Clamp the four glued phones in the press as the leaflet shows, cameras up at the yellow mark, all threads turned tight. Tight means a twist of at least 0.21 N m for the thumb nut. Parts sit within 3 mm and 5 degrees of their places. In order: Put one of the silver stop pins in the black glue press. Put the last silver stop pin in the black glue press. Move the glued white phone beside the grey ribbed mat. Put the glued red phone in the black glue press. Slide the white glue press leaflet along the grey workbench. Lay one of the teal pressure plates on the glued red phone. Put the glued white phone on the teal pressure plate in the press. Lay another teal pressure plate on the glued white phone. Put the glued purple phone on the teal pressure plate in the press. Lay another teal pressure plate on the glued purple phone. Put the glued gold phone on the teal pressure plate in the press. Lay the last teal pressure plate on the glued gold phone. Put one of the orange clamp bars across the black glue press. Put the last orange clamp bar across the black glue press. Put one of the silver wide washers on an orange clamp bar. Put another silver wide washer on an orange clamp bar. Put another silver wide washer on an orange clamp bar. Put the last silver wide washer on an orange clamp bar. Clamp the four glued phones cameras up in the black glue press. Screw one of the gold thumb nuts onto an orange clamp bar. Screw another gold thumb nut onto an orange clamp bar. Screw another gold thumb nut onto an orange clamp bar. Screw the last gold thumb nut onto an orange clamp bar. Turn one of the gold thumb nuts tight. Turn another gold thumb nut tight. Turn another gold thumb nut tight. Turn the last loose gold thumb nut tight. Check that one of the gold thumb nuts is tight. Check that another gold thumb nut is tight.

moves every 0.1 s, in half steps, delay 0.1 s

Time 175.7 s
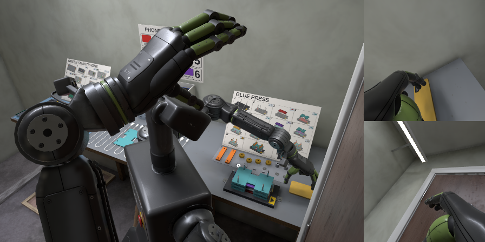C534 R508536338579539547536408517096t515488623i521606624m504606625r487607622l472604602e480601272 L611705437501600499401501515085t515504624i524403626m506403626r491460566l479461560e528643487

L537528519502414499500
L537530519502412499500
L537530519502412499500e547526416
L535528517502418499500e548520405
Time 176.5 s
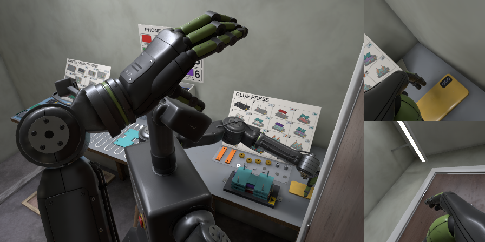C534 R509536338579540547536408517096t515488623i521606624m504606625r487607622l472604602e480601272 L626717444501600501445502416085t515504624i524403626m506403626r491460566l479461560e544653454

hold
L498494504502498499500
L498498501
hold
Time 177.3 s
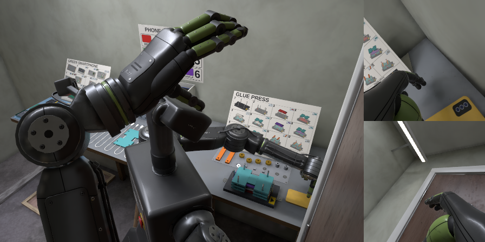C534 R509536338579539547536408517096t515488623i521606624m504606625r487607622l472604602e480601272 L626717444501600502451503413085t515504624i524403626m506403626r491460566l479461560e544655452

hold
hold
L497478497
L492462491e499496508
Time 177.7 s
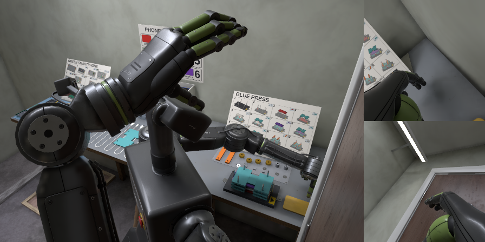C534 R509536338579539547536408517096t515488623i521606624m504606625r487607622l472604602e480601272 L626717444501600502451503413085t515504624i524403626m506403626r491460566l479461560e544654452

L477470467e498500510
L463494440
L455512428500498500500
L457522429
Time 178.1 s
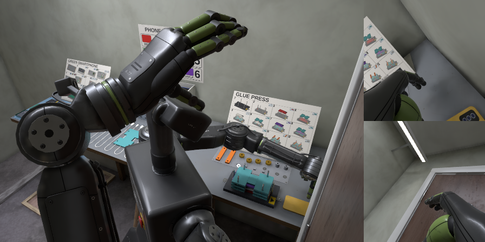C534 R509536338579539547536408517096t515488623i521606624m504606625r487607622l472604602e480601272 L621713435502600502451503413085t515504624i524403626m506403626r491460566l479461560e544655453

L467524444
L478516464
L489506483
hold
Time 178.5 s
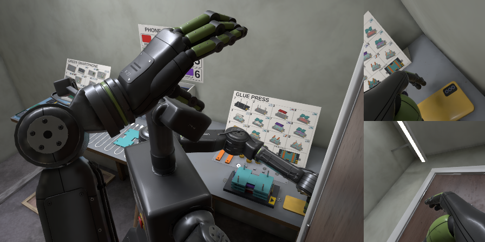C534 R508536338579539547536408517096t515488623i521606624m504606625r487607622l472604602e480601272 L615717424502600502452503412085t515504624i524403626m506403626r491460566l479461560e544658450

L498500501
hold
L498502501
L498516501
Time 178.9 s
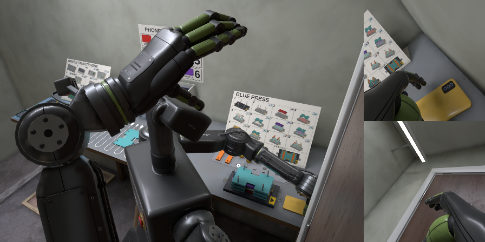C534 R508536338579539547536408517096t515488623i521606624m504606625r487607622l472604602e480601272 L615717424502600502452503412085t515504624i524403626m506403626r491460566l479461560e544658450

L498532501
L500538503
L500536503e495528488
L500520503500500500500e496520493
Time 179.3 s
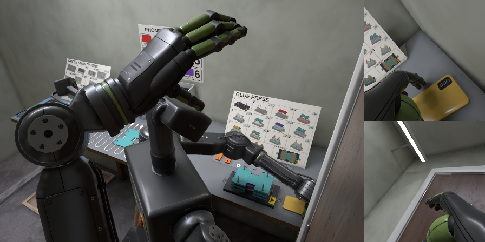C534 R508536338579540547536408517096t515488623i521606624m504606625r487607622l472604602e480601272 L615725424501600502452503412085t515504624i524403626m506403626r491460566l479461560e543663448

L498506501e499510496
hold
hold
L498504501498500501500
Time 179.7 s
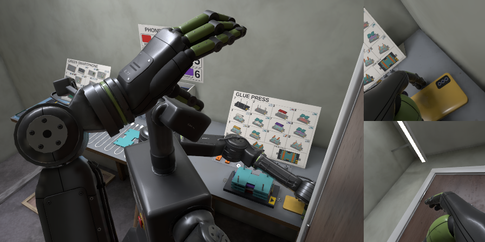C534 R508536338579539547536408517096t515488623i521606624m504606625r487607622l472604602e480601272 L615725424501600502452502412085t515504624i524403626m506403626r491460566l479461560e543664448

hold
hold
Lt500494501i500504500m500505500
Lt500494500
hold
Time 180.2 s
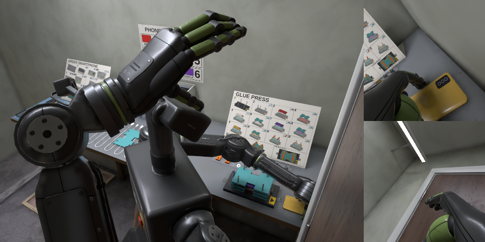C534 R508536338579539547536408517096t515488623i521606624m504606625r487607622l472604602e480601272 L615726424501600501452501412083t515503624i524405626m506404625r491460566l479461560e543664448

Li500503500m500505500
Lt500493500m500505500
Li500499499m500505500
Lt500492500m500505500
